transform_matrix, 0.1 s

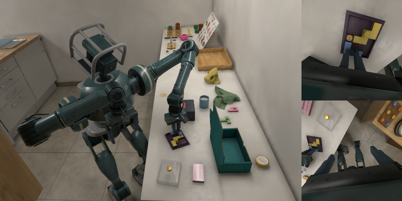R 352 -103 244, 0 0 -100, 0 -100 0, 110. L 331 208 30, 0 0 -100, -38 -92 0, 15. Base. Camera 952 -368 851, -67 47 -58, 63 77 -11
right matrix: 1.000 0.000 0.000 0.352 0.000 -1.000 0.001 -0.103 0.000 -0.001 -1.000 0.244; gripper: 0.110
left matrix: 0.925 -0.380 -0.004 0.331 -0.380 -0.925 0.004 0.208 -0.006 -0.002 -1.000 0.030; gripper: 0.015
base: 0.000 0.000 0.000

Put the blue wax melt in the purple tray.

left matrix: 0.925 -0.380 -0.005 0.331 -0.380 -0.925 0.004 0.208 -0.007 -0.002 -1.000 0.028; gripper: 0.030
